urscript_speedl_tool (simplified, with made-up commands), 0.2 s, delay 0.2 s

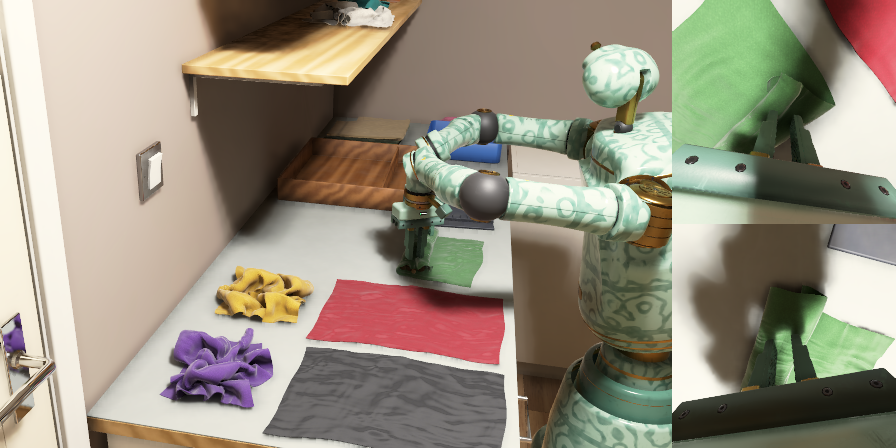R 239 707 1628, -1 100 1, 95 1 32, 20. L 201 708 1502, -1 100 -1, -94 -1 -34, 18. Base. Camera 740, 1 39 92, 100 -3 0

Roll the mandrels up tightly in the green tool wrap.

right: speedl(in_tool([-0.017, 0.025, 0.001, 0.00, 0.00, 0.00]), a=5)
right: rq_move(210)
left: speedl(in_tool([0.015, -0.024, 0.002, 0.00, 0.00, 0.00]), a=5)
left: rq_move(214)
set_base([0.000, 0.000, 0.00])
